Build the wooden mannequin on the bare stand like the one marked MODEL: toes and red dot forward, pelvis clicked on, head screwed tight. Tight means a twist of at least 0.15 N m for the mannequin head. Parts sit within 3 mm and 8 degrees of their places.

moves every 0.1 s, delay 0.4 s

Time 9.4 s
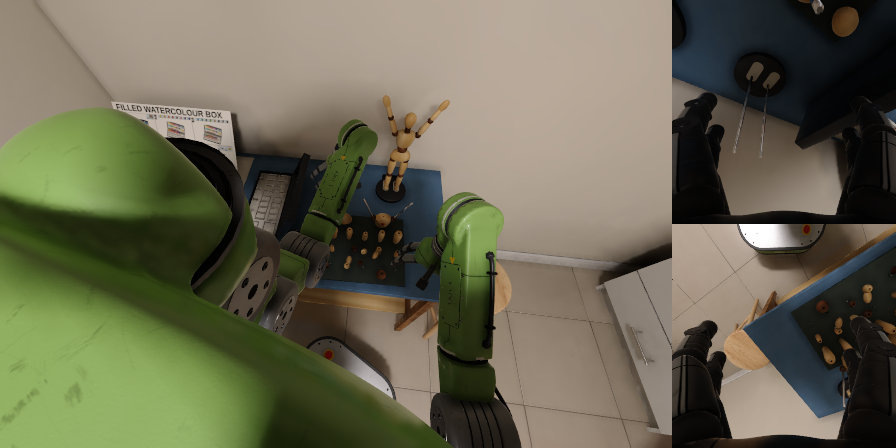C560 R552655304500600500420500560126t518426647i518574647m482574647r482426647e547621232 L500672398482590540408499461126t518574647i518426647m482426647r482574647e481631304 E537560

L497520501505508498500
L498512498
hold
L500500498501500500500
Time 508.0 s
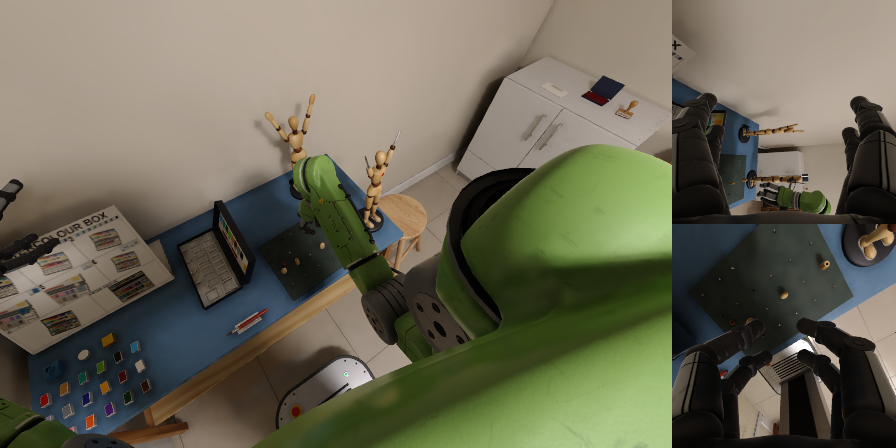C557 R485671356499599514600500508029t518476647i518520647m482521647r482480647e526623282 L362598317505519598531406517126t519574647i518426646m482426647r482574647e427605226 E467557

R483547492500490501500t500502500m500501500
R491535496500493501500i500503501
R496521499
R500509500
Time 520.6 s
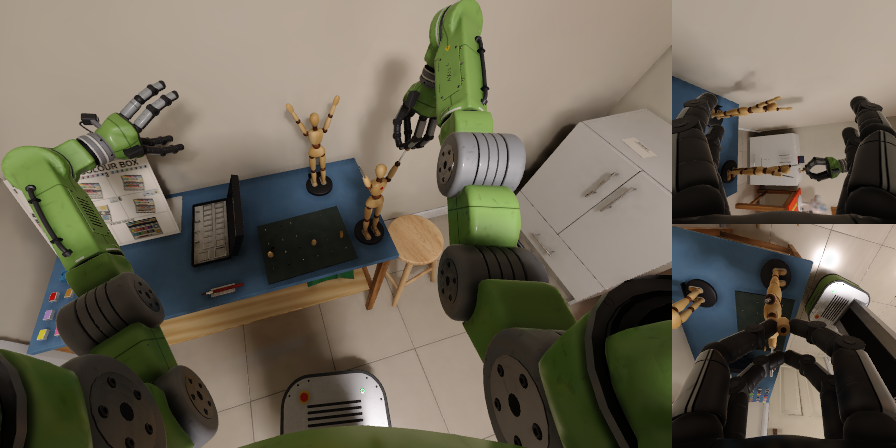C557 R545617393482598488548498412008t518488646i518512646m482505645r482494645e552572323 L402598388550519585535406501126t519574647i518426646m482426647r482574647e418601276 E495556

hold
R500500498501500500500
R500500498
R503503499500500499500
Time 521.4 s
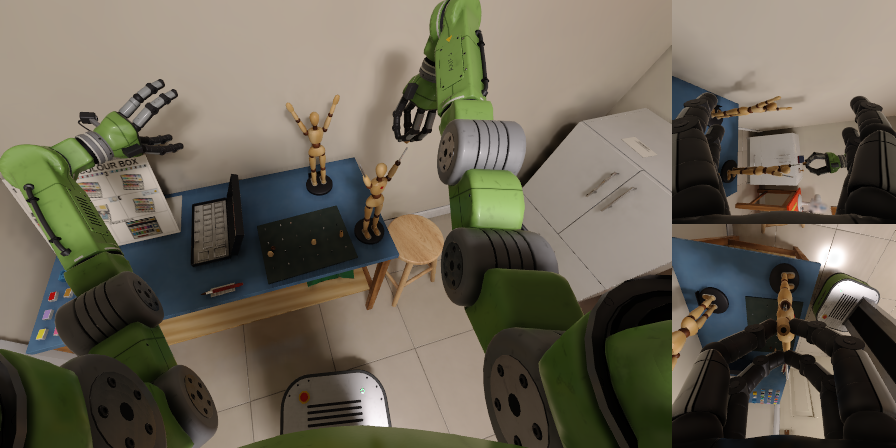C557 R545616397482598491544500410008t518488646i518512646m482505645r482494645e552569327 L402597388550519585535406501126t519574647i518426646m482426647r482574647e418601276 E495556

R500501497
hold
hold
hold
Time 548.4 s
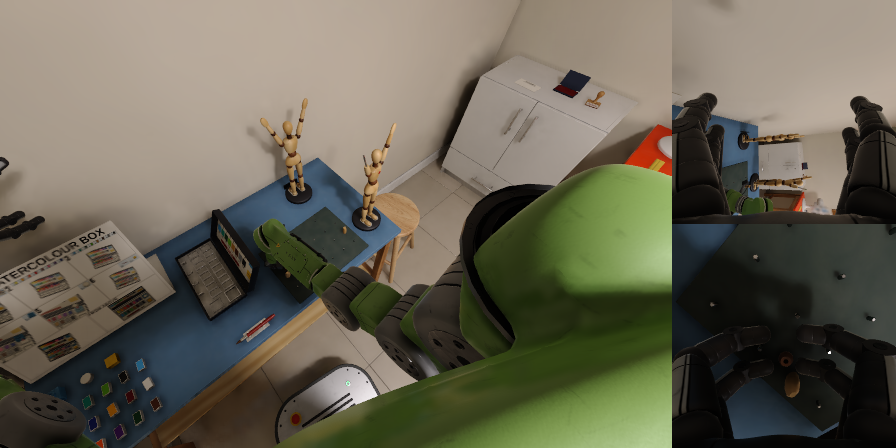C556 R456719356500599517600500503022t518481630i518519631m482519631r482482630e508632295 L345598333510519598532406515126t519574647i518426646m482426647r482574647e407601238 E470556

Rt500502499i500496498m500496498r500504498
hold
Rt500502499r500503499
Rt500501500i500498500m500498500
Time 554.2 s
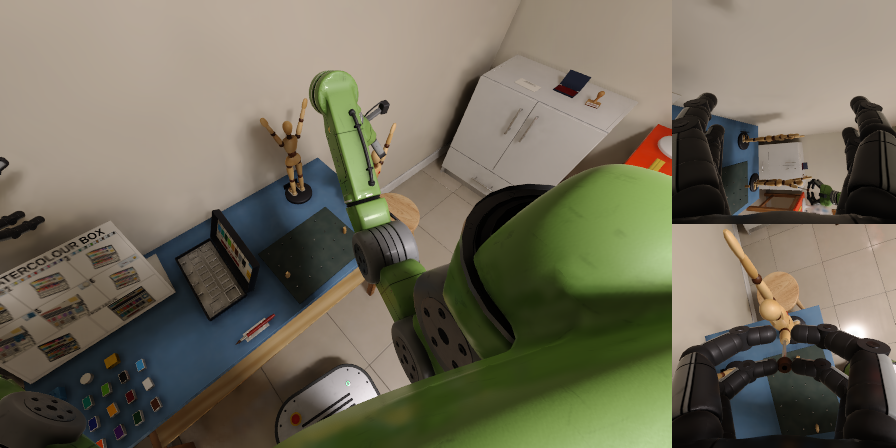C556 R522624394538585536547516413012t518486630i518514631m482514630r482486630e521608307 L345598333510519598532406515126t519574647i518426646m482426647r482574647e407601238 E470556

R503503500
hold
R501501499
hold
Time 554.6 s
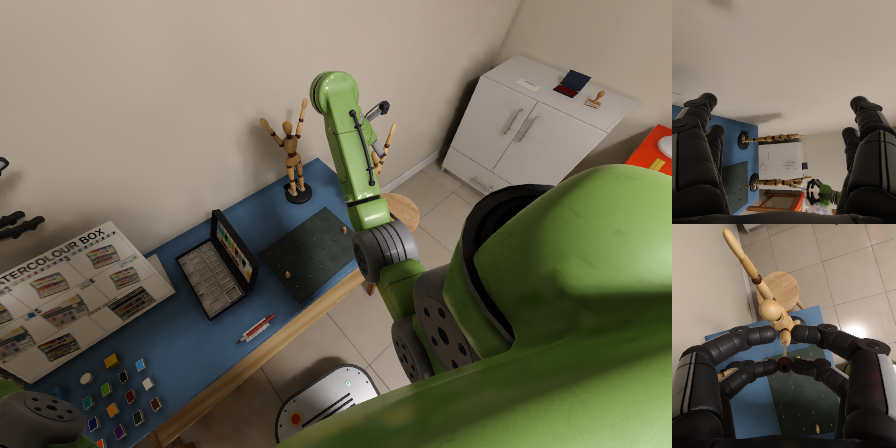C556 R522625394538585536547516413012t518486630i518514631m482514630r482486630e522608307 L345598333510519598532406515126t519574647i518426646m482426647r482574647e407601238 E470556

Rm500497499
hold
hold
R504510503
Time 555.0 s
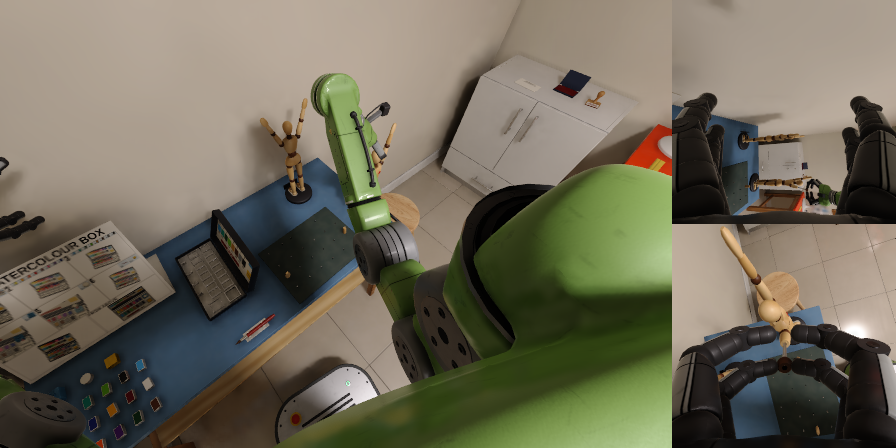C556 R523626394538585536547516413012t518486630i518514631m482514630r482486630e522609307 L345598333510519598532406515126t519574647i518426646m482426647r482574647e407601238 E470556

R507520506
R508526507
R507525507
R506519505m500499500r500501500
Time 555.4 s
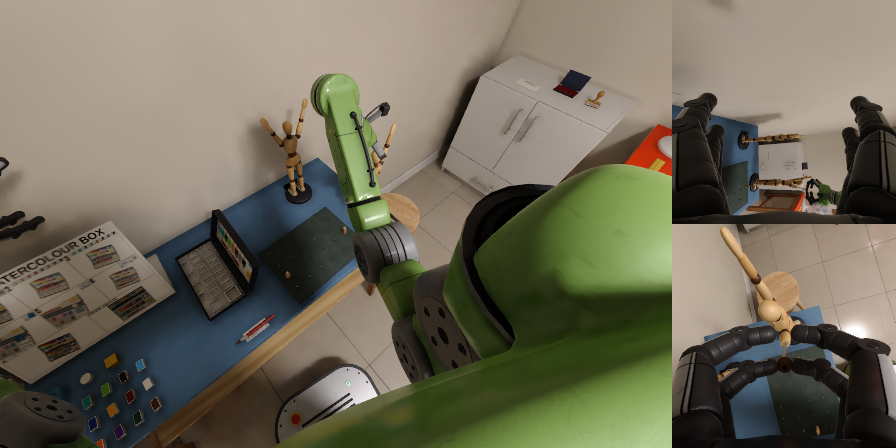C556 R523626394538585537547516413012t518486630i518514631m482514631r482486630e522609307 L345598333510519598532406515126t519574647i518426646m482426647r482574647e407601238 E470556

R504511503m500501501r500498501
R503506501m500501501
Rm500501501
hold
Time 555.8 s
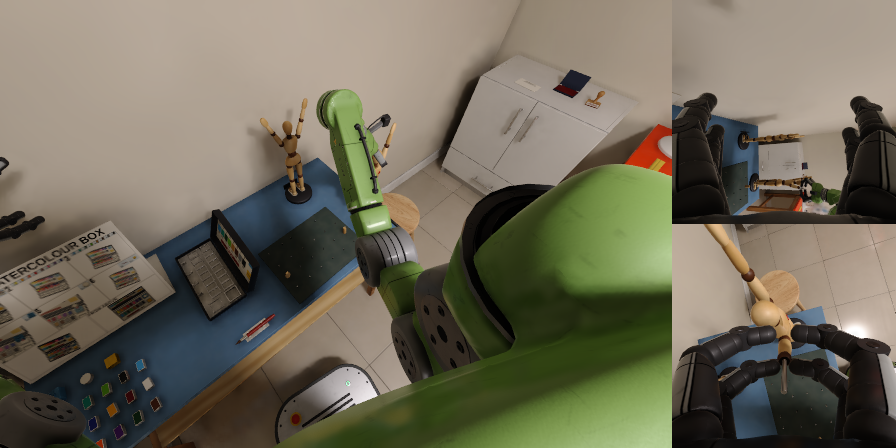C556 R525637398538585536547516413012t518486630i518514631m482512630r482488630e523614308 L345598333510519598532406515126t519574647i518426646m482426647r482574647e407601238 E470556

hold
Rt500497500i500503500m500503500r500497500
Rt500494500i500506500m500506500r500494500
Rt500495500i500505500m500506499r500493500
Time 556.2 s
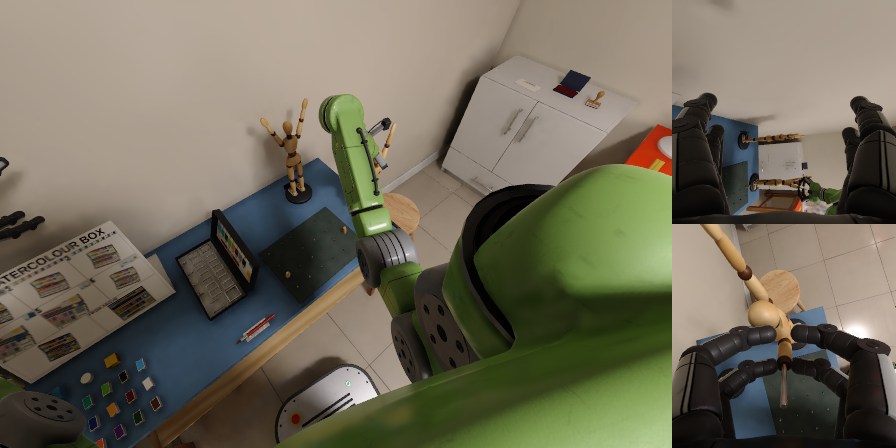C556 R526639399538585536547516413012t518486630i518514631m482514631r482486631e524615308 L345598333510519598532406515126t519574647i518426646m482426647r482574647e407601239 E470556

R501499499m500503500r500496500
Rr500499500
Rm500499500r500501500
R500498499
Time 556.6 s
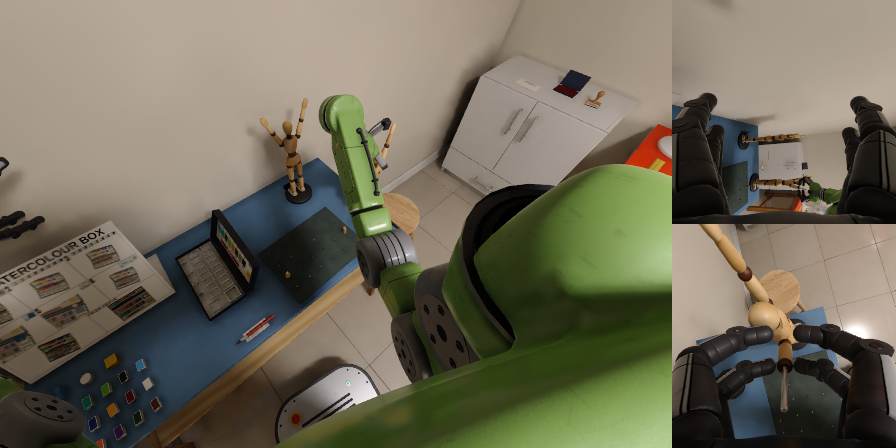C556 R526639398538585536547516413019t518482631i518517631m482518631r482482631e523615308 L345598333510519598532406515126t519574647i518426646m482426647r482574647e407601238 E470556

R499492497
R497484494
R495477491
R494474491
R495477492
R497484494
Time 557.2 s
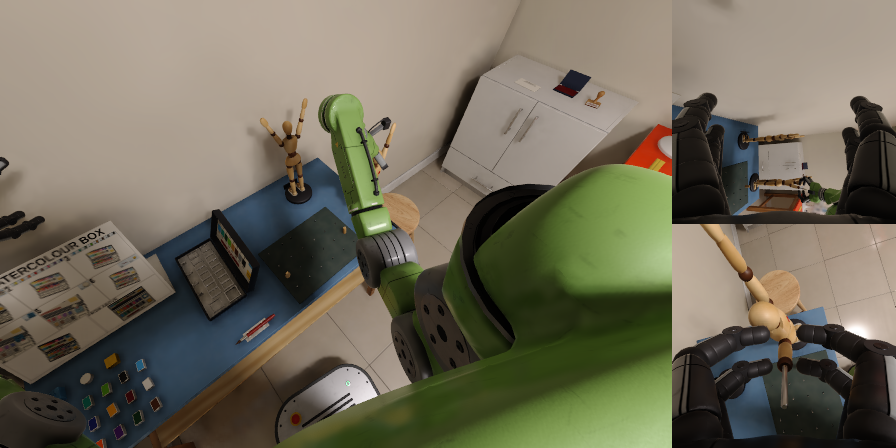C556 R526638398538585536547516413023t518481630i518519631m482520631r482480631e523615308 L345598333510519598532406515126t519574647i518426646m482426647r482574647e407601238 E470556

R499492497
hold
hold
hold
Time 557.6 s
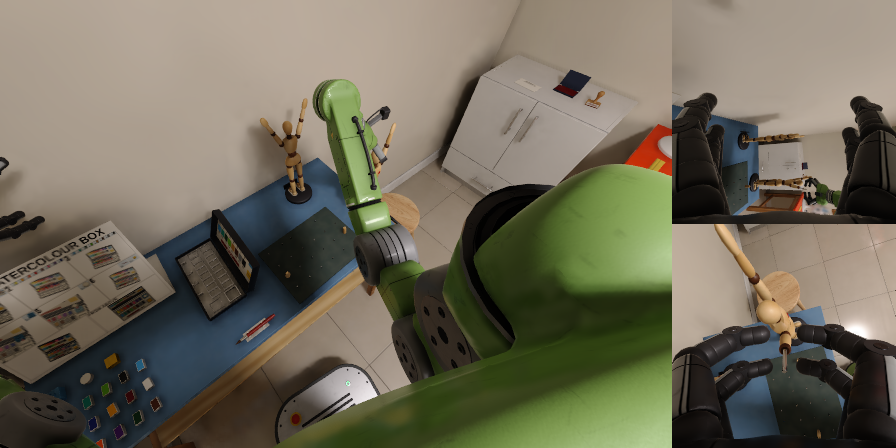C556 R523628395538585537547517413023t518481630i518519631m482519631r482481631e522610307 L345597333510519598532406515126t519574647i518426646m482426647r482574647e407601238 E470556

hold
Rt500494506i500506506m500506506r500494506
Rt500479514i500523515m500523515r500477515
Rt500460517i500542517m500542517r500458517
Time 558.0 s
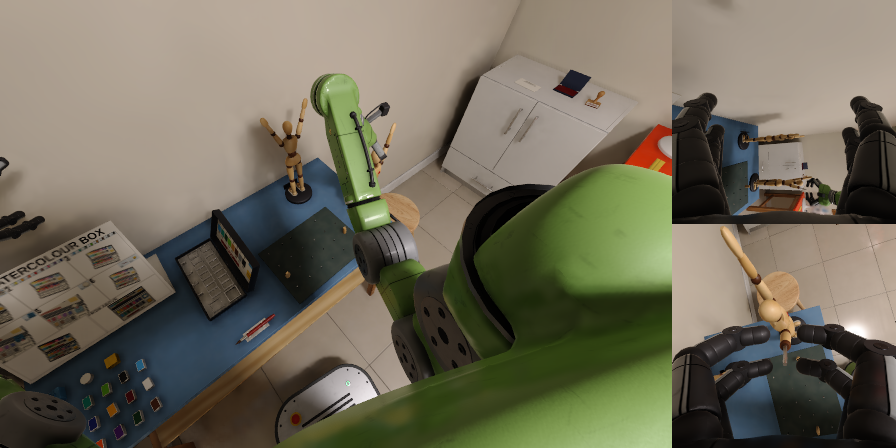C556 R522626394538585536547516413023t518481630i518519631m482519631r482481631e522609307 L345598333510519598532406515126t519574647i518426646m482426647r482574647e407601238 E470556

Rt500455511i500547510m500547510r500453510
Rt500466503
Rt500482498i500517498m500517498r500483498
hold
hold
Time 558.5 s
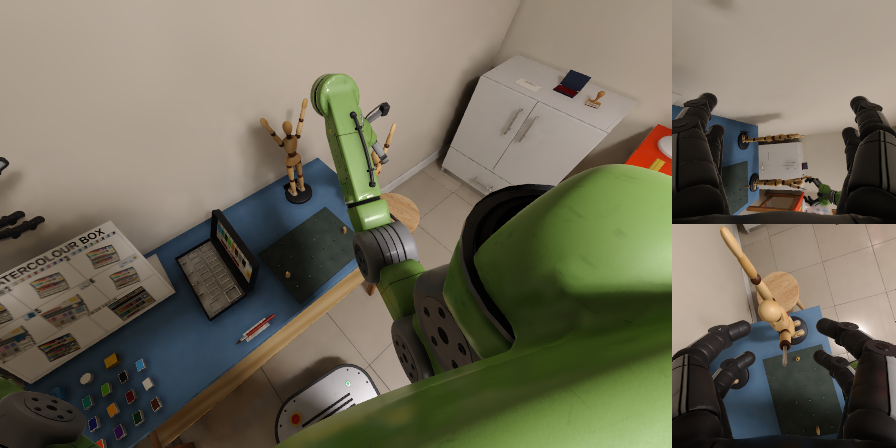C556 R523626395538585536547516413081t518452647i518548648m482549648r482451648e522609308 L345598333510519598532406515126t519574647i518426646m482426647r482574647e407601238 E470556

R494508494499499500500t500503499i500498499m500498499r500502499
R486519489498497501500t500509500i500492500m500492500r500508500
R478532482496493503500t500512500i500489500m500489500r500511500
R473542478495490504500t500511500i500489500m500489500r500511500
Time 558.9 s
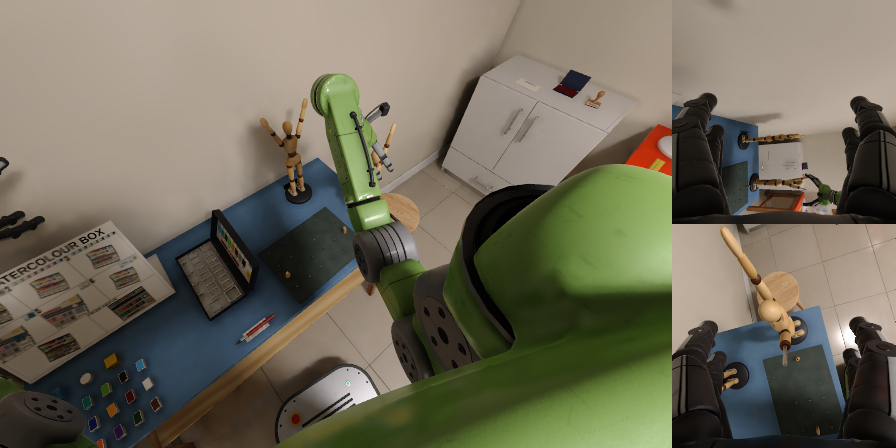C556 R523626394538585536547516413126t518426647i518573647m482573647r482426647e522609307 L345598333510519598532406515126t519574647i518426646m482426647r482574647e407601238 E470556

R474551476494489505500t500508499i500490499m500489499r500510499
R478556478493489505500t500506499i500490499m500490499r500510499
R484561483493489505500t500505500i500489500m500489500r500511500
R490564490493488504500t500506500i500488500m500488500r500512500
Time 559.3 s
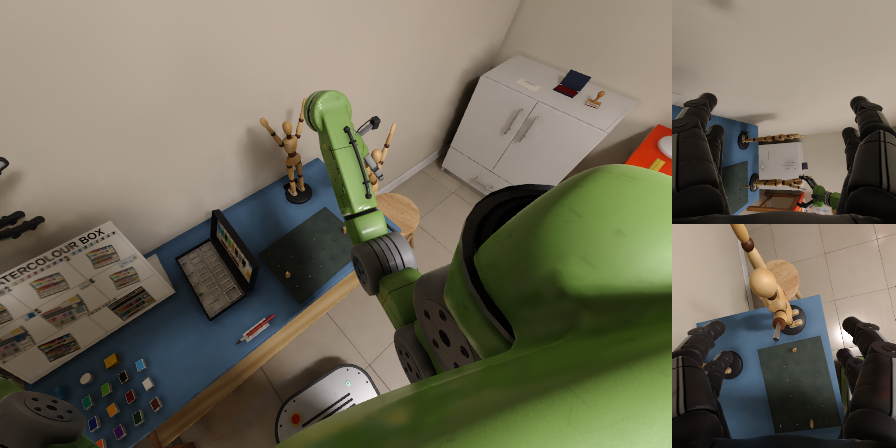C556 R516636389534587535552514416112t518436647i518564647m482564647r482436647e521613304 L345598333510519598532406515126t519574647i518426646m482426647r482574647e407601238 E470556

R495566497492488504500t500507500i500487500m500487500r500513500
R498566503491488504500t500508500i500488500m500488500r500512500
R500566507491488504500t500508500i500488500m500488500r500512500
R501564509492488504500t500508500i500488500m500488500r500512500
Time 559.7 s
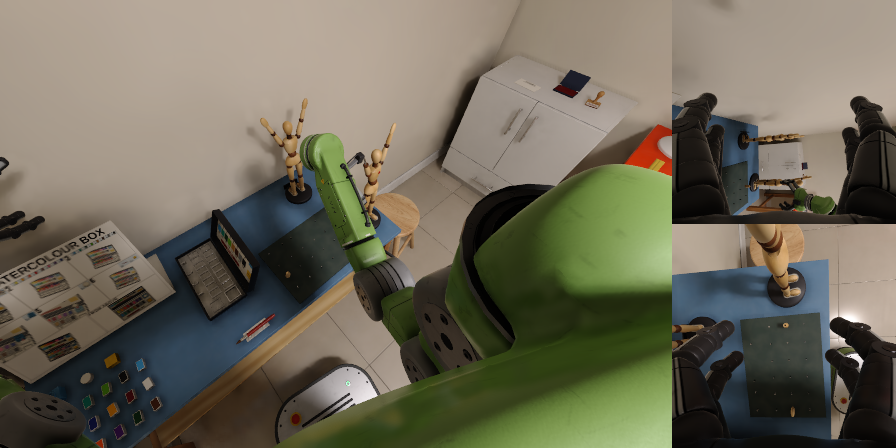C556 R507660382523592531564510424091t518444646i518552647m482552647r482448647e523623296 L345597333510519598532406515126t519574647i518426646m482426647r482574647e407601239 E470556

R502560509493489503500t500509500i500488500m500488500r500512500
R502554508494490502500t500509500i500488500m500488500r500512500
R502540505496494502500t500512500i500488500m500488500r500512500
R502526503498497501500t500512500i500495500m500495500r500506500
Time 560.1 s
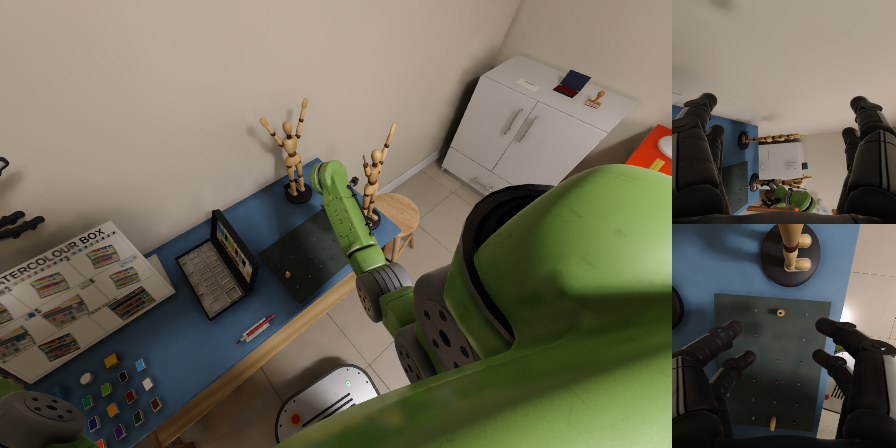C556 R505687383515596522576503435067t518454646i518537647m482537647r482462647e524630297 L345598333510519598532406515126t519574647i518426646m482426647r482574647e407601238 E470556

R502512501t500512500i500495500m500495500r500505500
Rt500512500i500497500m500497500r500504500
R501499499500500501500t500501500i500496499m500496499r500504499
Rt500502499i500491498m500491498r500509498
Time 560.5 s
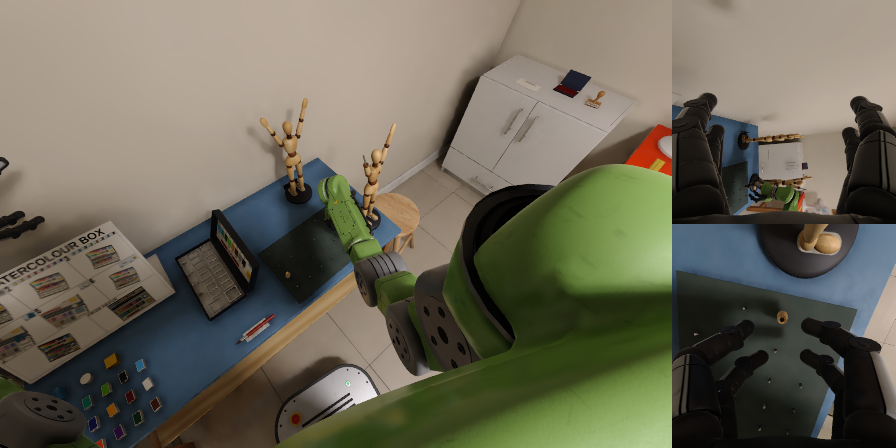C556 R505708385510598515582500443041t518466646i518523647m482523647r482476647e523631304 L345598333510519598532406515126t519574647i518426646m482426647r482574647e407601238 E470556

Rt500503500i500499500m500499500r500501500
Rt500505499i500497499m500497499r500503499
R501501500t500500501i500503501m500503501r500497501
R501505500t500499500i500501500m500501500r500499500
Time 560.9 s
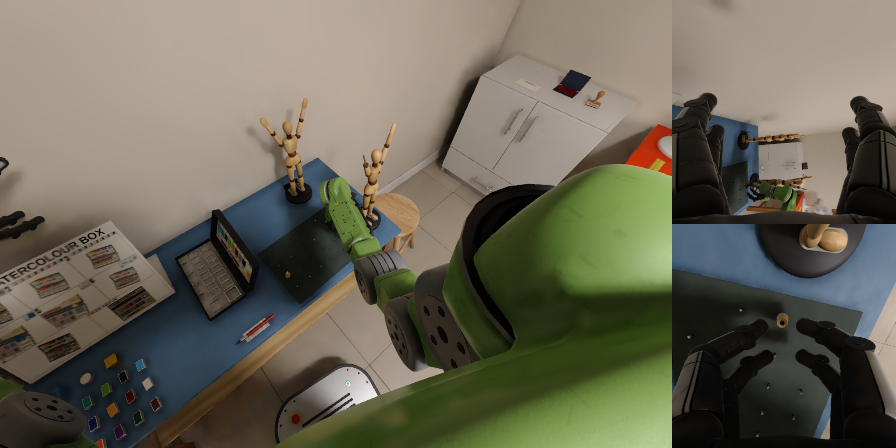C556 R505710386510598514583500444027t518476646i518519646m482519646r482481646e523631305 L345597333510519598532406515126t519574647i518426646m482426647r482574647e407601238 E470556

R501511499t500503499i500496499m500496499r500504499
R501512500t500502501i500502501m500502501r500498501
R501512499t500502500i500498500m500498500r500502500
R501508500t500500501i500504501m500504501r500496501
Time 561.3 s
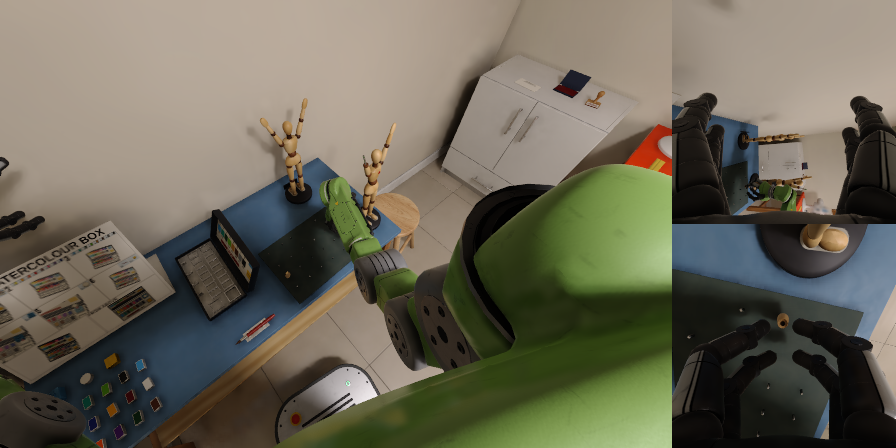C556 R505710386510599514583500444022t518479646i518517646m482517646r482483646e523631305 L345598333510519598532406515126t519574647i518426646m482426647r482574647e407601238 E470556

R501505499t500502500i500498500m500498500r500502500
Rt500505500i500496500m500496500r500504500
R501500499i500496500m500496500r500504500
Rt500505500i500496500m500496500r500504500
